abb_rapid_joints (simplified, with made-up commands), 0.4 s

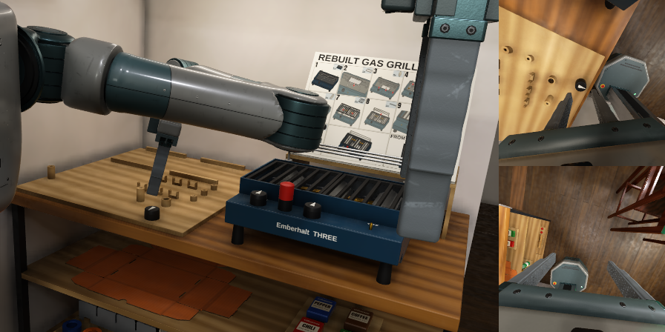R joints 117 19 -98 72 -66 98 -126, 668 -95 361, 0 0 -100, 0 -100 0, 128. L joints 82 13 93 142 86 88 -131, 140 518 93, -19 -9 -98, 41 -91 0, 48. Torso joints 661. Base. Camera 644 -469 468, -26 92 -27, 95 29 8
T_ROB_R: MoveAbsJ [116.8,18.6,-98.0,72.5,-66.1,98.4,-126.1], v10, fine, tool0;
T_ROB_R: g_MoveTo 128.0;
T_ROB_L: MoveAbsJ [82.0,13.0,92.7,142.2,86.5,87.6,-131.1], v10, fine, tool0;
T_ROB_L: g_MoveTo 48.0;
Set_torso [660.6];
Set_base [0.0,0.0,0.0];

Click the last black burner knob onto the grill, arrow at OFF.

T_ROB_L: MoveAbsJ [81.2,12.7,94.1,142.1,88.0,87.4,-130.8], v30, fine, tool0;
